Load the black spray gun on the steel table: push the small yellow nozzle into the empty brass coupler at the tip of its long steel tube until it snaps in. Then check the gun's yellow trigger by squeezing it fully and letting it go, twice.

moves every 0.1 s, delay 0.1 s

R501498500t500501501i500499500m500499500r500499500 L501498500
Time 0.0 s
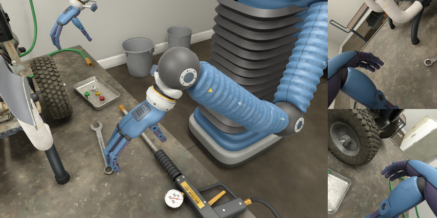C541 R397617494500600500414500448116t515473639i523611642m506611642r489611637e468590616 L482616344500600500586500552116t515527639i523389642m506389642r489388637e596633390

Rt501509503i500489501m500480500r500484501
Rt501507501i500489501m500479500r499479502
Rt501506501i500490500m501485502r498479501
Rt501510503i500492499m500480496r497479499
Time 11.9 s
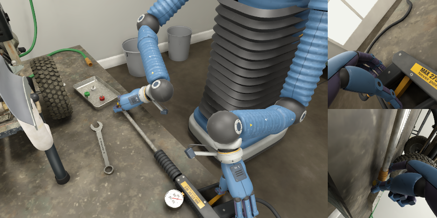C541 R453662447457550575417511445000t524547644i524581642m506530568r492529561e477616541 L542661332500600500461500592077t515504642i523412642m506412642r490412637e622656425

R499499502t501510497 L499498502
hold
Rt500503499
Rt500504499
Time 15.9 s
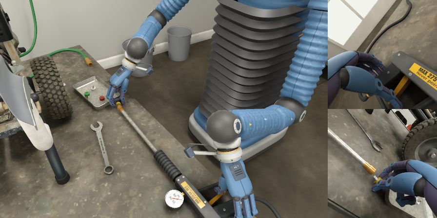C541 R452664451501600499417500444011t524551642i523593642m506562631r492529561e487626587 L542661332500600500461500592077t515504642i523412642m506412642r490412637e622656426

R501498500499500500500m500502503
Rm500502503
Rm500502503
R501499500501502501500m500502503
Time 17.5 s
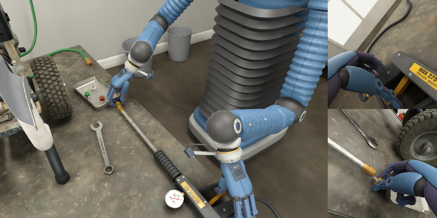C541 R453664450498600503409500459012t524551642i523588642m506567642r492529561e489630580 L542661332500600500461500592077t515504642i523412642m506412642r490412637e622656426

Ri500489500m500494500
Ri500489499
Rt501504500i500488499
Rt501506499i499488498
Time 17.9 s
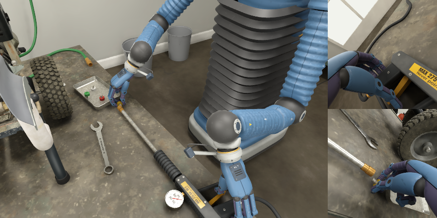C541 R453664450498600503409500458009t524547643i524581642m506560642r492529561e489630580 L542661332500600500461500592077t515504642i523412642m506412642r490412637e622656426

Rt501509498
Rt501512497
hold
hold
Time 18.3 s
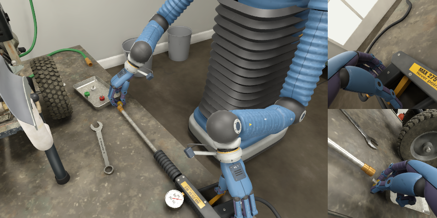C541 R453664450498600503409500458008t524547643i524580642m506560642r492529561e489630580 L542661332500600500461500592077t515504642i523412642m506412642r490412637e622656426

hold
hold
R501499500
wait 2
R499497501499497500500
R496496502499493499500
R493494501498490499500
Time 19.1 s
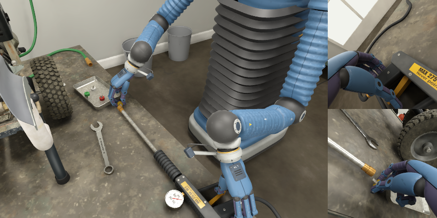C541 R453664450498600503410500457008t525547643i524580642m506560642r492529561e489629581 L542661332500600500461500592077t515504642i523412642m506412642r490412637e622656426

R492494500497489499500
R493495499498492499500e492491507
R494496498498495499500
R497496498
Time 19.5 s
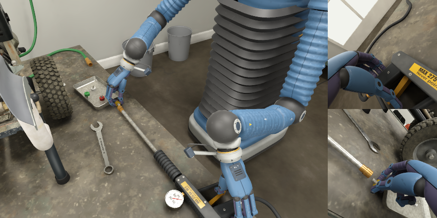C541 R450663449500600500417500445008t525547643i524580642m506560642r492529561e486626584 L542661332500600500461500592077t515504642i523412642m506412642r490412637e622656426

hold
hold
hold
R501499499501500500500
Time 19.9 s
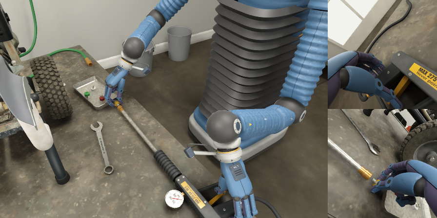C541 R449662449500600499418500443008t525547643i524580642m506560642r492529561e485625585 L542661332500600500461500592077t515504642i523412642m506412642r490412637e622656426

R501499498502500501500
R502498497
R503498496501500501500
R504498495
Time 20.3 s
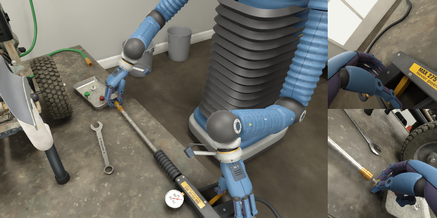C541 R449662448499600501418500443008t525547643i524580642m506560642r492529561e485625583 L542661332500600500461500592077t515504642i523412642m506412642r490412637e622656426

R504498496
R503498496
R503498497
R502498498
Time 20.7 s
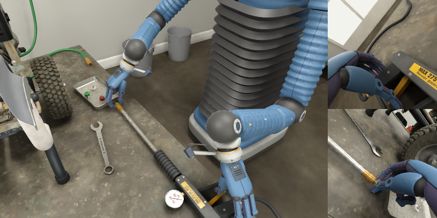C541 R450662446499600501418500443008t524547643i524580642m506560642r492529561e485626581 L542661332500600500461500592077t515504642i523412642m506412642r490412637e622656426

hold
hold
R503498498
R504498495
R506498493500500500500
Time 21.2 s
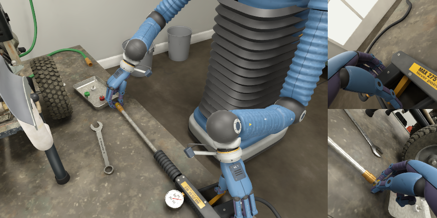C541 R451662446499600502417500444008t524547643i523580642m506560642r492529561e485626580 L542661332500600500461500592077t515504642i523412642m506412642r490412637e622656426

R507498491 Lm500501500
R508498490500500500500 Li500501500
R508498490 Li500502500
R509498489
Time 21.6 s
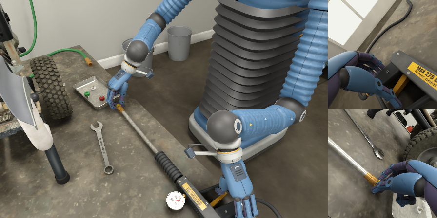C541 R453662442499600502417500444008t522547643i522580642m506560642r492529561e486627576 L542661332500600500461500592077t515502642i523410642m506410642r489410637e622656425

R510498488t502504499 Lt501504499i500504500m500504500r500502500
R511498488t503507498 Lt501506499i500505500r500503500
R510497489t503511498m501500499 Li500506500m501506499r500504500
R509497490t503513497 Lt501508498i500507500m501507499
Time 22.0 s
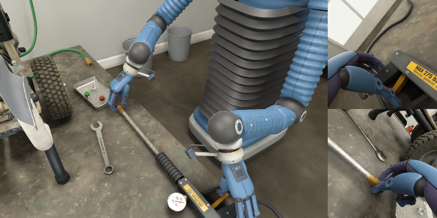C541 R455662440499600503416500445008t523547643i523580642m505560643r492529561e487628574 L543661331500600500461500592077t515500643i523409642m505409643r489409638e622656425

R508498491t502513497 Lt501510497i501508500m501508499r501506499
R507499492t502514496e498499494 Lt501511497i501510500m501509499
R506500492 Lt501512496m501510498r501507499
R505500493t502512496 Lt501513496i500511499m501511498r501508499
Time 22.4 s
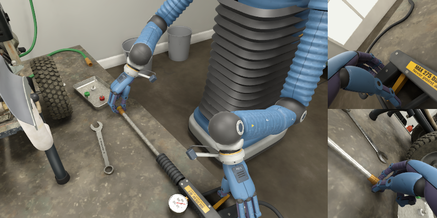C541 R455663438498600503416500446006t524551642i524582642m504563642r492529561e486628572 L543661331500600500460500592076t515499643i523408642m506408643r489409638e622656425

R506500493t502510497 Lt501514495i500512499m501511498
R507499494t502509498m501498500 Lt501514495i500512499m501512498r501508499
R509497495t502507499 Lt501515495i500512499r501508500
Rt502505499 Lt500515495i500513499m500512498r500508500
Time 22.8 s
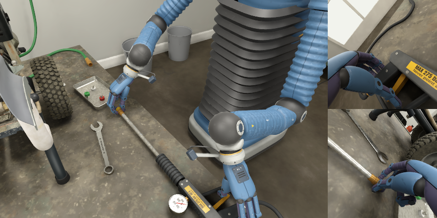C541 R455663438498600503416500446007t524551642i524582642m504563642r492529561e486628572 L544661330500600500460500592076t515501643i523410642m506410642r489410637e623656425

Rt501504499 Lt500516494r500508500
Rt501503500 Lm500512498
Rt501502500m502499499 Lt501516494i500513499
Ri500509500 Lr501507499
Ri500512501m502499500 Lt501516494
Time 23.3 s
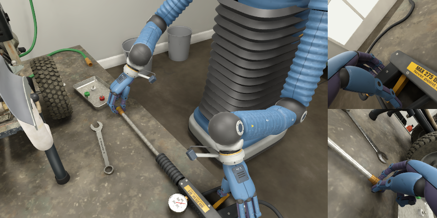C541 R455663438498600503416500446008t524550643i523582642m502563643r492529561e486628572 L544661330500600500460500592076t515503642i523412642m506412642r489412638e623656425

Ri499512500 Lm501511498
Ri500508499 Li500512500
Rt500499500i500500499m502496499 Lt500515494
R507499495i501496500 Li500511500r501504500
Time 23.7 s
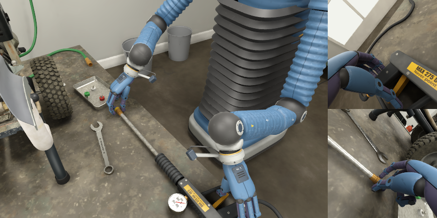C541 R455662438498600503416500446015t525552642i523596642m501569645r492529561e486628572 L543661331500600500460500592077t516506642i523413642m506414642r489414637e623656425

Lt499510495
Lt499499500i500505499m500504499r500502500
Ri500499500 Lt499490503i500506500m500504500
Ri500498500m503496499 Lt499485504i500509499
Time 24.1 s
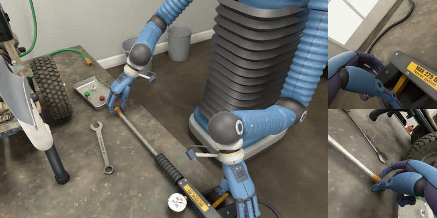C541 R455662438498600503416500446015t524551642i524592642m499571645r492529561e486628572 L543661331500600500460500592081t516507641i523411642m506411642r489411638e622656425

Ri499497500 Lt500483504i500512499m500508499r500502500
Ri499496500 Lt500483504i500515499
Lt500509497i501503500m500503499r500502500
Ri500495500 Lt500514496
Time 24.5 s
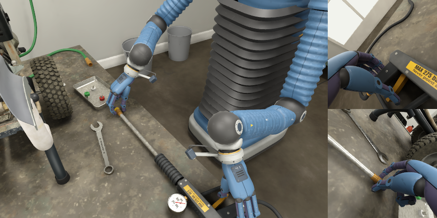C541 R455662437498600503416500446015t524551642i523591642m499571645r492529561e486628572 L543661331500600500460500592068t515493645i523410642m505410643r489410638e622656425

Rm502497499 Lt500513496i501505500m501504499
R506499499 Lt500507498m501506499r501504499
R508498503i501496501 Lt500508498i500508500m501507500r501505499
R509498509 Lt500509497i500509499m501508499
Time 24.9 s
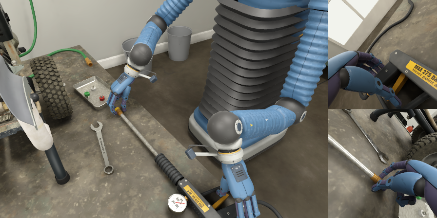C541 R456662438498600502416500445015t524551642i524591642m499571645r492529561e486628572 L543661331500600500460500592077t515500643i523408642m506408642r490409637e622656425

R508498514 Lt500510497m500508499r500506500
R504498517i500496500 Lt500509497i500509500m500508499
R499497517i498497499 Lt500507498
R494498517i497499498 Lt500503499
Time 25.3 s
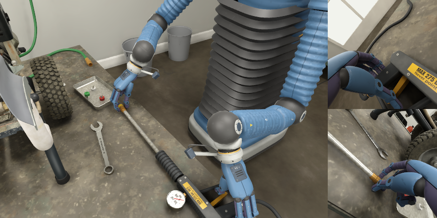C541 R458662444499600502417500444013t524551642i525589643m501568644r492529561e487628578 L542661332500600500461500592079t515507641i523414642m506414642r490413637e622656425

R493498515i497502498m500499500 Lt500499500
R493499513i498504499 Li500502500r500498500
R494499510i500503500 Lt500497501i500501500m500501500r500497500
R497498506i502501501e497496505 Li499500500m499500500
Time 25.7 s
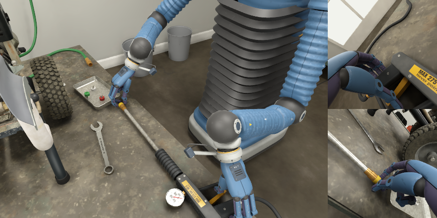C541 R455662450499600502417500444014t524551642i521591641m501567644r492529561e487627584 L542661332500600500461500592076t515507641i523416642m506416642r490414637e622656426

R499498503 Li500499500m499499500
Lt500499500i500498500
Li500498500m500498501
Li500498500m500497501
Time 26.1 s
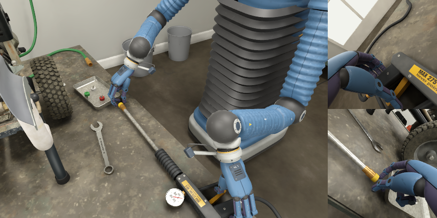C541 R454662451499600502417500444014t524551642i523592642m501567644r492529561e486626586 L542661332500600500461500592076t515505642i523414642m506414642r490412637e622656426

Li500498500
R500492501 Lt500497501i500504500m500504500r500504500
R500481503 Lt500493501i500508500m500509499r500507500
R500469506 Lt500491502i500511500m500511500r500510500
R501459510 Lt500499500i500501500m501500500r500506500
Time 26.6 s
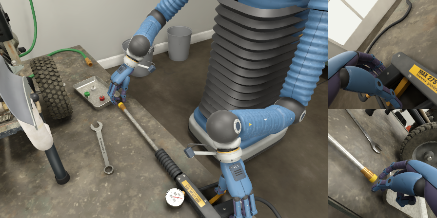C541 R454659451499600502417500444014t524551642i523592642m501567644r492529561e485625586 L542661332500600500461500592071t515503642i523417642m506417642r490416637e622656426

R503455514e488487507 Lt500482503i499509498m500504498r500502500
R505455517e488486509 Lt501462504i498518496m500509497r500504499
R505460517e490487509 Lt502447501i498527493m500514496r500507499
R506467515 Lt503454500i498527493m500514496r500508499
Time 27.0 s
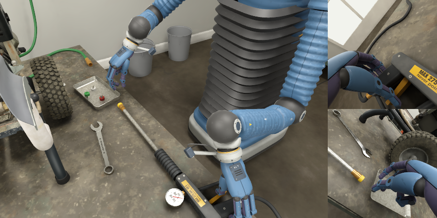C541 R455641457499600502417500444014t524551642i523592642m501567644r492529561e481620589 L542661332500600500461500592061t514495644i523420642m506419642r490419637e622656426

R505476512 Lt505455497i498533491m500521495r500509498
R503482509 Lt505455497
R503488505 Lt506454497r500509498
Lt506454497
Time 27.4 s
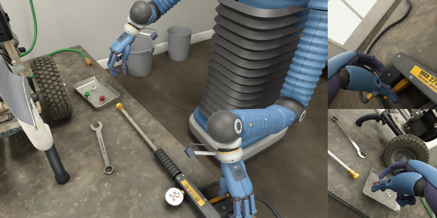C541 R456631462499600502417500444014t524551642i523592642m501567644r492529561e478617592 L542661332500600501461499592051t513489645i523423642m506423642r490422637e622656426

R501498501
hold
Lt505452497i497529491m499516495r500507499
hold
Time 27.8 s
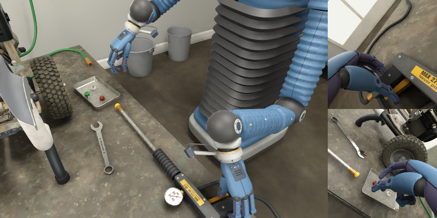C541 R457630463499600502417500444014t524551642i523592642m501567644r492529561e478616592 L542661332500600501461499592051t514491645i523425642m506424642r490424637e622656426

hold
hold
Lt504468500i498519495m500510497r500505499
Lt501493501i500505499m500502499r500501500
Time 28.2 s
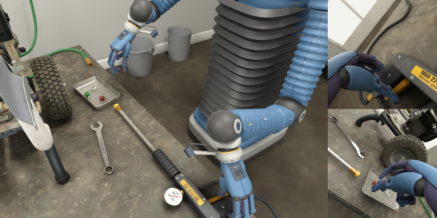C541 R457630463499600502417500444014t524551642i523592642m501567644r492529561e478616592 L542661332500600501461499592052t514491645i523425642m506424642r489425637e622656426

Lt500500501i500499500m500499500r500499500
Lt500500501
Lt499496501i500501500m500500499r500499500
Li500501500m500501500
